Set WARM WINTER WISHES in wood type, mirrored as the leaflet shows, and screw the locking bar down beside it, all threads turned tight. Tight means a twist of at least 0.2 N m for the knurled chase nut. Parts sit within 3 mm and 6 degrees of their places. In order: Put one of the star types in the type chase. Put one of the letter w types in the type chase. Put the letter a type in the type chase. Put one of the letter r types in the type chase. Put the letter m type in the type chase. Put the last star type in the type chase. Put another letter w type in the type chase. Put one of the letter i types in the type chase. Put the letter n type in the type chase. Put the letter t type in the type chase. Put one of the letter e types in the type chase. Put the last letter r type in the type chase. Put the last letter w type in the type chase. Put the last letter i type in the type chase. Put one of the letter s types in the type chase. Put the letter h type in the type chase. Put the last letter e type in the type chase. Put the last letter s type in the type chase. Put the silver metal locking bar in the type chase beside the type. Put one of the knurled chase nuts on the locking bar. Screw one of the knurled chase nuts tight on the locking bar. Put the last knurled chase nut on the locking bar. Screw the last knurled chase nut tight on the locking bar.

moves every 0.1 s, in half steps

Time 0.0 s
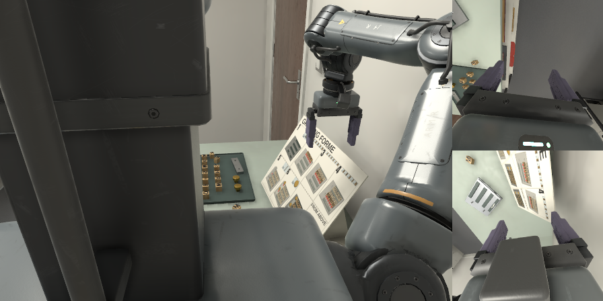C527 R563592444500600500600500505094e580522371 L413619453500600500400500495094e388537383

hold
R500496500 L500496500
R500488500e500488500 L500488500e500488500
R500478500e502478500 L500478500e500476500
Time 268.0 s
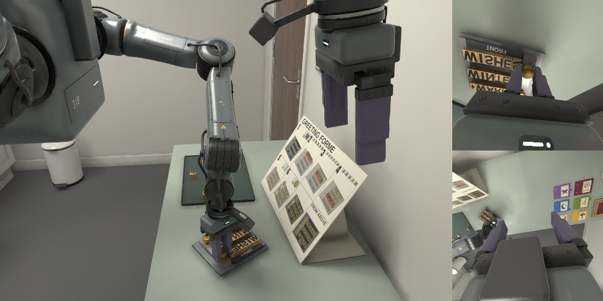C527 R535542344515599499504499400094e454468318 L493662424500600500415500447024e492546482

L498500500502612500500e500502498
L498500500500612500500e502492494
L498500500500614500500e500498500
L500500500500614500500e498506506
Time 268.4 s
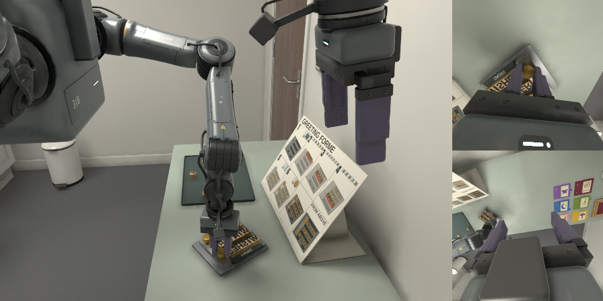C527 R535542344515599499504499400094e454468318 L492662424500600500402500520024e492546482

L500500500500612500500
L500500500500612500500
L500500500500614500500
L500500500500606500500
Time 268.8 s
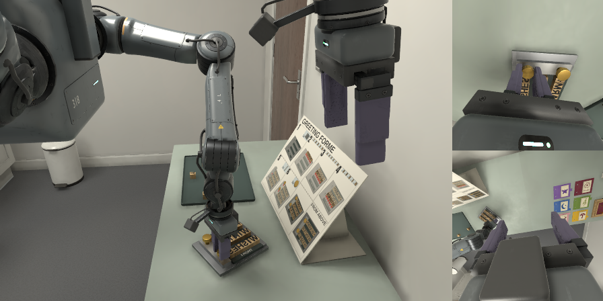C527 R535542344515599499504499400094e454468318 L492662425500600500462500593024e492540477

L500500500500564500500
L500500500500520500500
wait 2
L500500500500500500510
L500500500500500500509
hold
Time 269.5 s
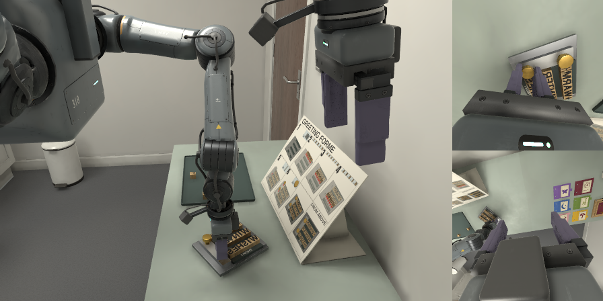C527 R535542344515599499504499400094e454468318 L492662425500600500490500599024e492537475

hold
hold
hold
L500500500500474500500
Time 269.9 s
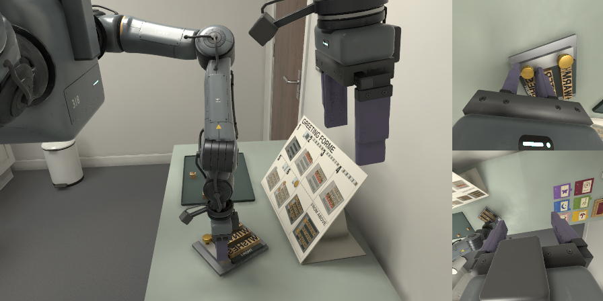C527 R535542344515599499504499400094e454468318 L492662425500600500490500599033e492537475

L500500500500430500500
L500500500500400500500
L500500500500390500500
L500502500502388500500
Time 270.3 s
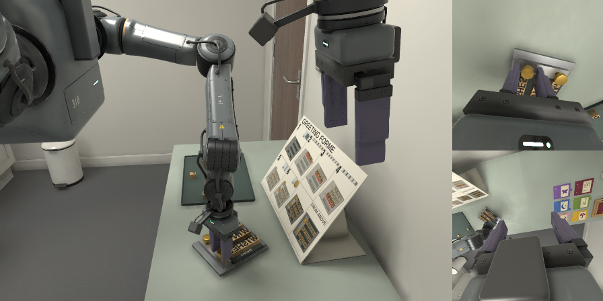C527 R535542344515599499504499400094e454468318 L492662424500600500430500571033e492544481

L500502500500388500500
L500500500500388500500
L500500502500390500500
L500500500500390498500
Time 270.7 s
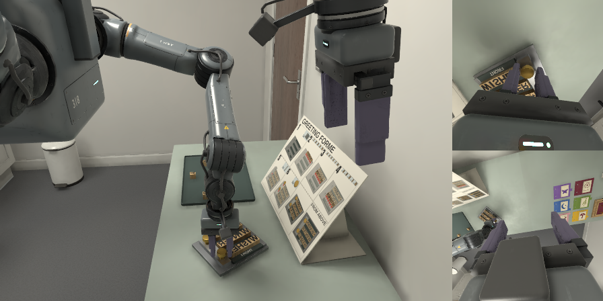C527 R535542344515599500504499400094e454468318 L492663425500600500400500493033e490553487

L500500500500388500500
L502500500500410500467
L500500500500452500500
L500500500500482500500
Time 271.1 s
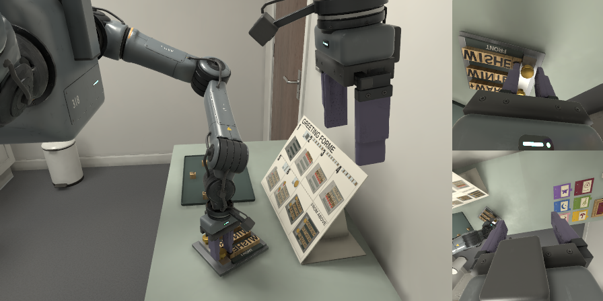C527 R535542344515599499504499400094e454468318 L492662425500600500424500435033e487559490

hold
hold
hold
L500500500500522500500
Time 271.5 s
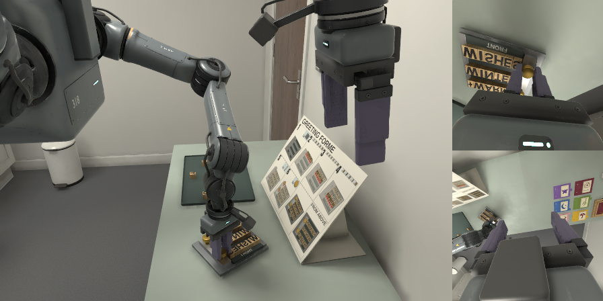C527 R535542344515599499504499400094e454468318 L492662425500600500425500433024e487560490

L500500500500558500500
L500500500500582500500
L500500500500590500500
L500500500500592500500
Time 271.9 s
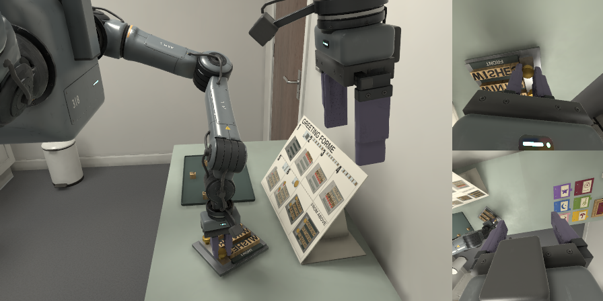C527 R535542344515599499504499400094e454468318 L492662425500600500402500483024e489554488

L500500500500592500500
L500500500500592500500
L500500498500592500500
L498500500500592498500
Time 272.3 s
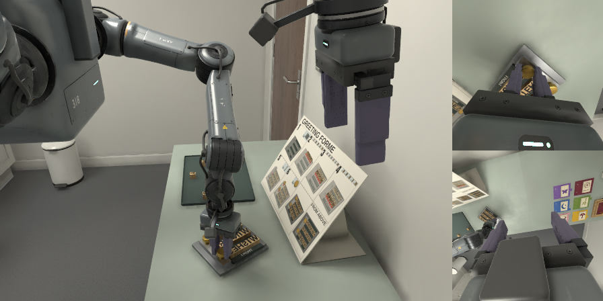C527 R535542344515599499504499400094e454468318 L492663424500600500413500550025e491548483

L500500502500592498500
L500500500500592500500
L498500498502594500500
L500500500502578500500
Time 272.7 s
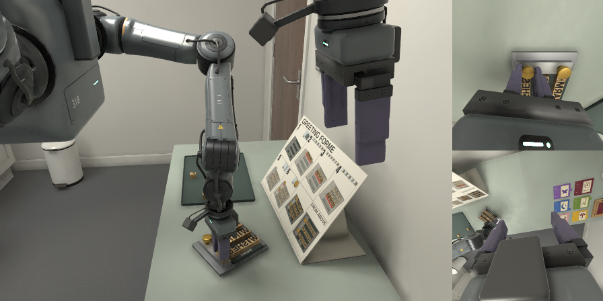C527 R535542344515599499504499400094e454468318 L492663424500600500467500594025e492541477

L502500502500548500500
L502500500500526500500
L500500500500514500500
L500500500500508500500
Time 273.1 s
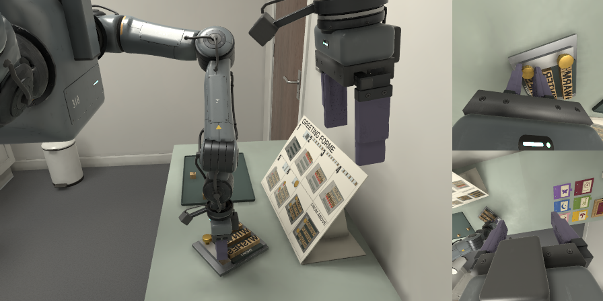C527 R535542344515599499504499400094e454468318 L492663425500600500490500599025e492538475

L500500500500506500500
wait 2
L500500500500502500510
L500500500500502500508
hold
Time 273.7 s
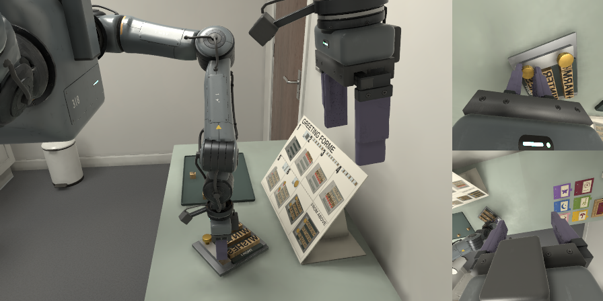C527 R535542344515599499504499400094e454468318 L492663425500600500493500600025e492538475

hold
hold
hold
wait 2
L500492500
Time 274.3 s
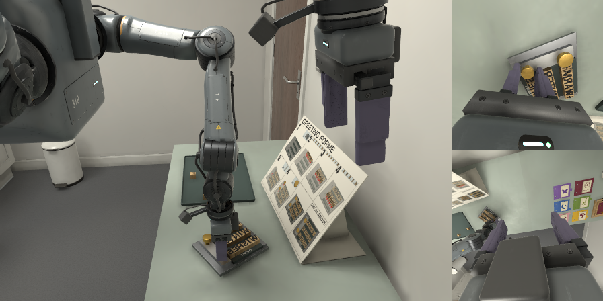C527 R535542344515599499504499400094e454468318 L492663425500600500494500600033e492538475

L500482500500498500540
L500468506500490500540
L499456514500478500540
L498444524500458500540
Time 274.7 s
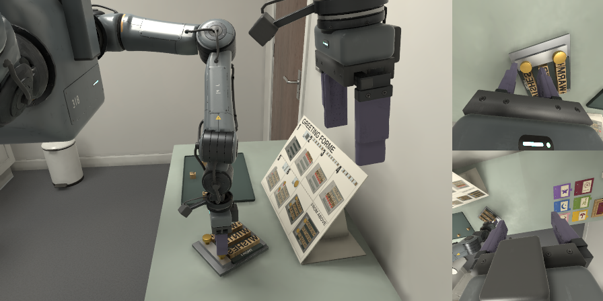C527 R535542344515599500504499400094e454468318 L492656426500600500485500599049e493533479

L494440532500442500540
L494438536500436500530
L496442534500436500500
L498450528500444502500
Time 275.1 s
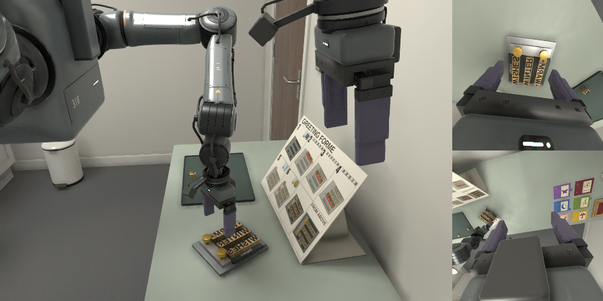C527 R535542344515599500504499400094e454468318 L491642433501600500442501581094e494527492

L496458524500456502500
L497466520500468500500
L497474514500476500500
L499482510500486500500
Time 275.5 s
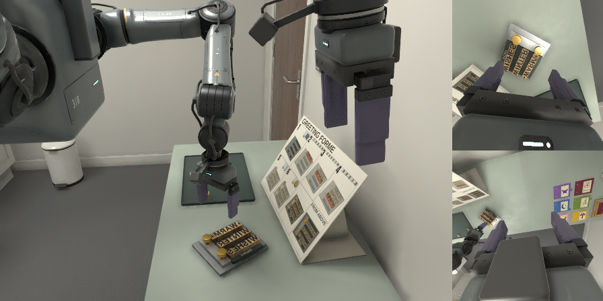C527 R535542344515599500504499400094e454468318 L491634438500600500422500562094e493523499

L500488506500492500500
L498494506
L498496504
hold
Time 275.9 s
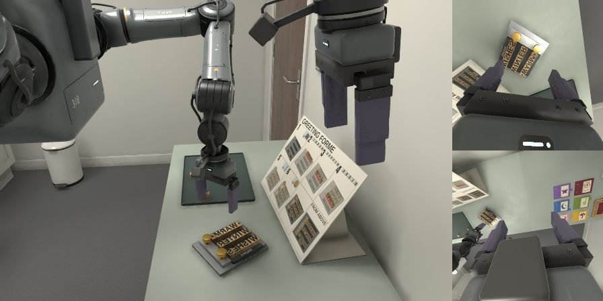C527 R535542344515599500504499400094e454468318 L490632439500600500420500560094e493522501

L500500500500498500500
hold
hold
hold
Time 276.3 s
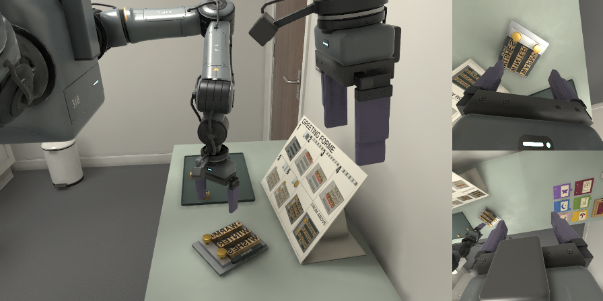C527 R535542344515599499504499400094e454468318 L490632439500600500419500559094e493522501

hold
hold
hold
hold
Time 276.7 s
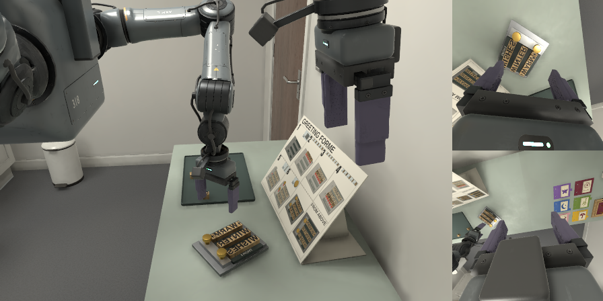C527 R535542344515599499504499400094e454468318 L490632439500600500419500559094e493522501

hold
hold
hold
hold
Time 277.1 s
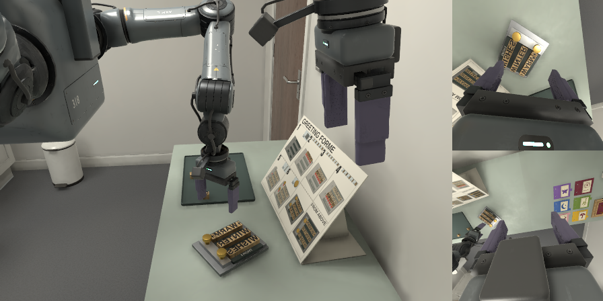C527 R535542344515599499504499400094e454468318 L490632439500600500419500559094e493522501

done
